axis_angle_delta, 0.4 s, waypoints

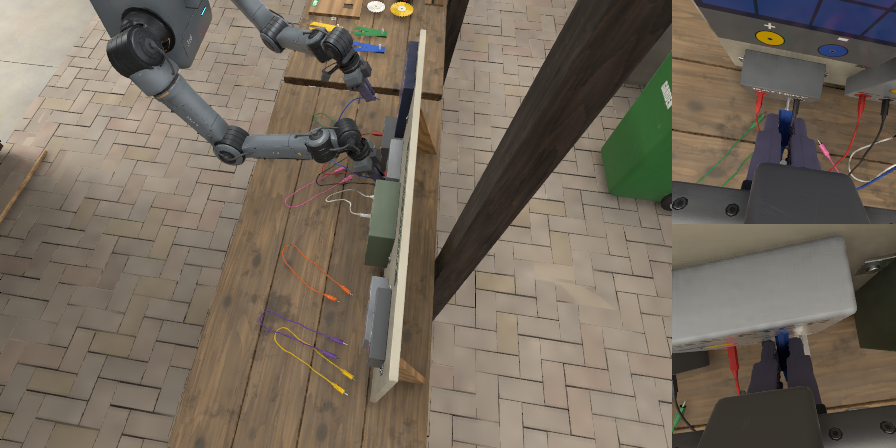R 677 -266 197, 50 -1 -86, -2 -100 0, 11. L 615 -23 295, 50 0 -87, -2 -100 -1, 11. Base. Camera 650 -1013 1242, -7 47 -88, 99 14 0

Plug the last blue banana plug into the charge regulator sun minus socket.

right position: -1.3 0.0 1.5; rotation: 0.62 0.69 0.37 0.2; gripper: 2.6
left position: 3.5 -4.2 -2.7; rotation: -0.18 -0.12 0.98 0.8; gripper: 0.0
base: 0.0 -0.1 0.0
